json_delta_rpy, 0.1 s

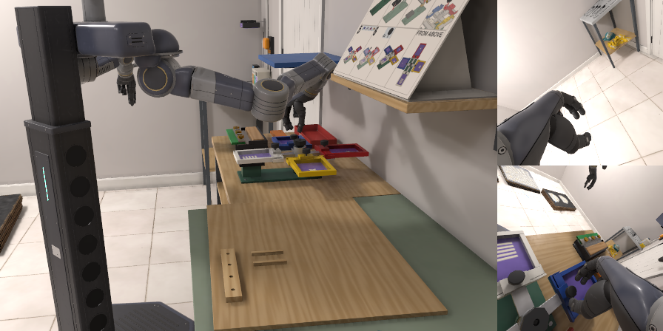R 548 -312 140, 1 0 -100, 18 98 0, 34, tips 15 22 125, 23 71 126, 6 71 126, -10 40 66, -21 39 60. L 467 493 154, -1 0 -100, -58 -82 1, 34, tips 15 -22 124, 24 -71 125, 6 -71 125, -10 -41 66, -21 -39 60. Base. Camera -731 -1259 517, 71 64 -31, 67 -75 -2

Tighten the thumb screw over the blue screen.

{"right": {"position": {"x": -0.5, "y": 0.4, "z": 0.6}, "rotation": {"roll": 0.2, "pitch": 0.1, "yaw": 0.1}, "grip": 0.35}, "left": {"grip": 0.36}}
